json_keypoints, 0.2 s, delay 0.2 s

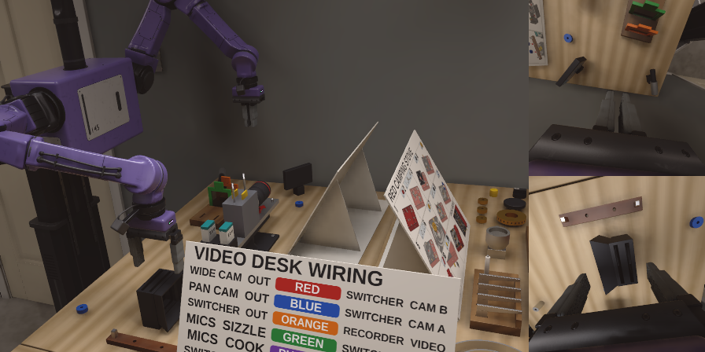R 507 -372 146, -1 0 -100, -100 0 1, 94. L 430 340 252, 0 0 -100, -100 1 0, 13. Base. Camera 1163 -1229 755, -38 85 -37, 92 38 -8
{"right": {"points": [508.2, -371.4, 266.1, 564.3, -371.9, 145.7, 450.3, -372.0, 146.6]}, "left": {"points": [430.3, 340.2, 372.2, 414.0, 340.4, 252.2, 446.7, 339.9, 252.2]}, "base": [0.0, 0.0, 0.000]}

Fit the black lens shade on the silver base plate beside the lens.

{"right": {"points": [507.6, -371.9, 261.3, 564.2, -372.5, 141.1, 450.2, -372.4, 141.5]}, "left": {"points": [429.9, 340.1, 372.3, 413.7, 340.3, 252.3, 446.4, 339.9, 252.3]}}
